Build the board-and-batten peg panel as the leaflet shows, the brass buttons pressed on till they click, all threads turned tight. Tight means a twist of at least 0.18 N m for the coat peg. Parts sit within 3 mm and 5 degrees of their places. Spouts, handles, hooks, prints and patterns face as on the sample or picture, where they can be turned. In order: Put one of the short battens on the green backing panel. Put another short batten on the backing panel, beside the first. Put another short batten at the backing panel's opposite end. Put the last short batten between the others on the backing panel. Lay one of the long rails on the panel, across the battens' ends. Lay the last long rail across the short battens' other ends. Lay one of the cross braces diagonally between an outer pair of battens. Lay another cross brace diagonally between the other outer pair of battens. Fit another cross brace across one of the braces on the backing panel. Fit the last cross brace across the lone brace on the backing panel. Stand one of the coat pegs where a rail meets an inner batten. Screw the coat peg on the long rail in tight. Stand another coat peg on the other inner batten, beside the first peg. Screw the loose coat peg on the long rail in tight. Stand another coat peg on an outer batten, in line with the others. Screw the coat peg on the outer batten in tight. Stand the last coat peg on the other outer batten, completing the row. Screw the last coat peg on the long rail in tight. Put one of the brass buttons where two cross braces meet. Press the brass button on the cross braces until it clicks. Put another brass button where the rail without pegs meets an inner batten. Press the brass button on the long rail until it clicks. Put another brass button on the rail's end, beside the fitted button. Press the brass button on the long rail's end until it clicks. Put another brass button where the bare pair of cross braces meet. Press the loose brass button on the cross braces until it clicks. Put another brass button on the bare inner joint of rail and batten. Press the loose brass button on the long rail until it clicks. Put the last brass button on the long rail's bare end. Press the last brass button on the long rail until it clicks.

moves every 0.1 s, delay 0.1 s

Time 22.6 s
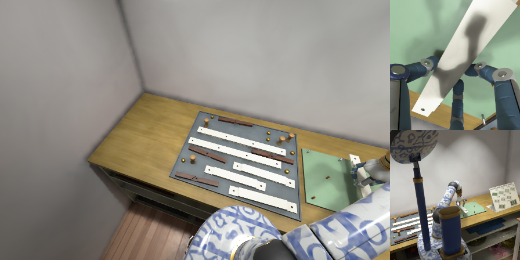C551 R681677321506600498406506533036t500465647i515515643m485515643e616582279

R499499501500500499500i494486495m505487496
hold
hold
hold
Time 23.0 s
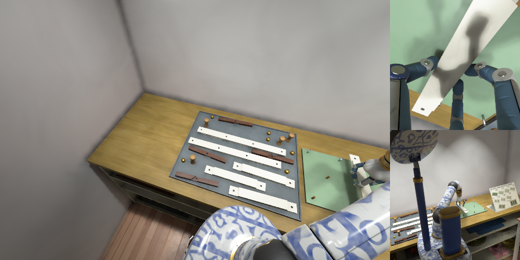C551 R681677322507600498406507532036t500465647i515515643m484515643e616582279

B500496500
B500488500
B500479500
B500471500
B500464500
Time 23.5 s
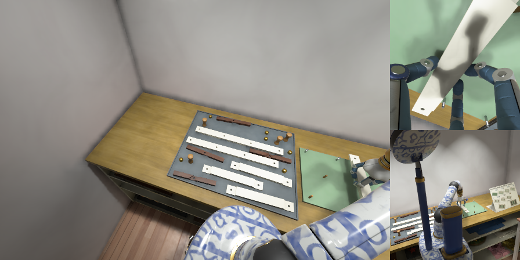C551 R681677322507600498406507532036t500465647i515515643m484515643e616582279

B500458500
B501454500
B501451500
B500449500
